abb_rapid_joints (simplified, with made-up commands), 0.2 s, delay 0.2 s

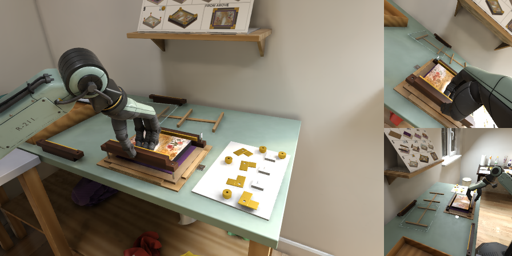R joints 65 -16 133 23 -87 -36, 302 -253 82, -1 0 -100, 91 -41 -1, 17, tips 19 38 148, 27 74 149, 5 74 150, -16 73 145. Torso joints 681. Base. Camera -224 -425 411, 89 4 -46, 2 -100 -3
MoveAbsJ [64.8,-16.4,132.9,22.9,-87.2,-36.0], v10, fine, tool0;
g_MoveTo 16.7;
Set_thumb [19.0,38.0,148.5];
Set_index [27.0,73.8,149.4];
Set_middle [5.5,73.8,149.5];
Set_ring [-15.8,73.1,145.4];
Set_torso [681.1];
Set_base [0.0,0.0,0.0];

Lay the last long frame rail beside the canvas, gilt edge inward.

MoveAbsJ [64.8,-16.9,131.5,22.9,-85.4,-36.7], v30, fine, tool0;
g_MoveTo 2.0;
Set_thumb [18.8,57.0,142.5];
Set_index [27.1,63.2,146.5];
Set_middle [6.0,67.9,147.0];
Set_ring [-16.2,70.4,144.7];
